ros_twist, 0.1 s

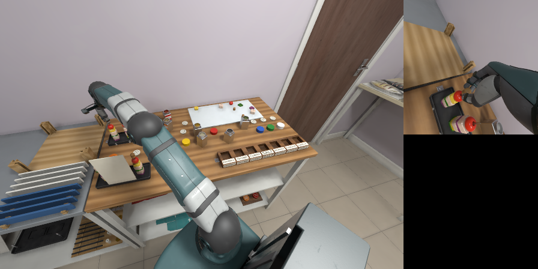R 816 72 1013, 0 0 -100, 100 7 0, 11, tips 15 33 124, 24 58 125, 6 59 125. Base. Head -42 44. Camera 1 118 1521, 54 -48 -69, -67 -74 0

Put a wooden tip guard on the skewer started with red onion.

twist: {linear: {x: 0.000, y: 0.000, z: 0.000}, angular: {x: 0.00, y: 0.00, z: 0.00}}
gripper: {position: 0.000}
thumb: {thumb_x: 0.003, thumb_y: -0.023, thumb_z: 0.010}
index: {index_x: 0.008, index_y: 0.015, index_z: 0.003}
middle: {middle_x: 0.000, middle_y: 0.000, middle_z: 0.000}
cmd_vel: {linear: {x: 0.000, y: 0.000}, angular: {z: 0.00}}
head: {pan: 0.00, tilt: 0.00}
